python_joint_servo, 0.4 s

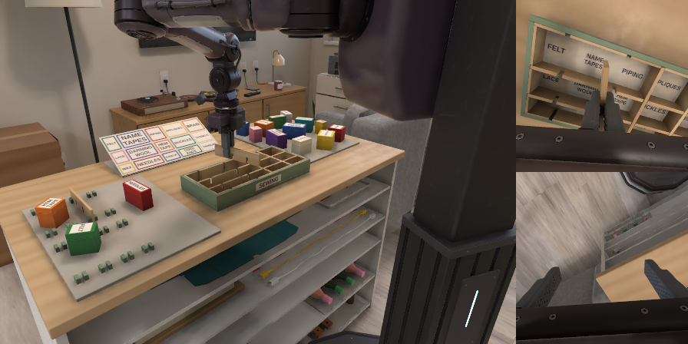R joints 92 80 -98 112 -84 -2 123, 393 -379 168, 0 0 -100, 0 100 0, 110. L joints 89 59 -108 106 -72 -5 -6, 436 278 102, 0 0 -100, 61 -79 0, 5. Torso joints 765. Base. Camera -489 490 467, 87 -28 -41, -31 -95 0
right.servo_j([1.599, 1.392, -1.715, 1.960, -1.464, -0.040, 2.139])
right.gripper.move(0.110)
left.servo_j([1.552, 1.025, -1.880, 1.844, -1.257, -0.094, -0.106])
left.gripper.move(0.005)
torso.move(0.765)
base.move(0.000, 0.000, 0.000)

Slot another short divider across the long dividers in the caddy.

right.servo_j([1.596, 1.393, -1.717, 1.960, -1.458, -0.042, 2.139])
left.servo_j([1.522, 0.913, -1.924, 1.745, -1.185, -0.098, -0.317])
left.gripper.move(0.000)
torso.move(0.767)
